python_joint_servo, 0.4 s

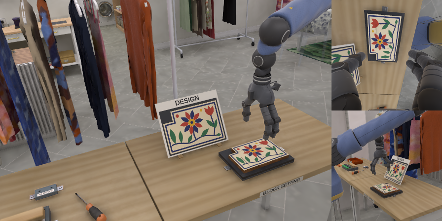R joints 122 39 -115 133 -71 15 21, 563 -165 182, 0 0 -100, -94 35 0, 113, tips 0 -69 177, 15 67 178, -15 67 178. Torso joints 669. Base. Camera 102 671 764, 67 -57 -48, -67 -73 -8
arm.servo_j([2.134, 0.684, -2.008, 2.319, -1.237, 0.266, 0.375])
arm.gripper.move(0.113)
arm.move_thumb(0.000, -0.069, 0.177)
arm.move_index(0.015, 0.067, 0.178)
arm.move_middle(-0.015, 0.067, 0.178)
torso.move(0.669)
base.move(0.000, 0.000, 0.000)

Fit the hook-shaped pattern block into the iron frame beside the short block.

finish()
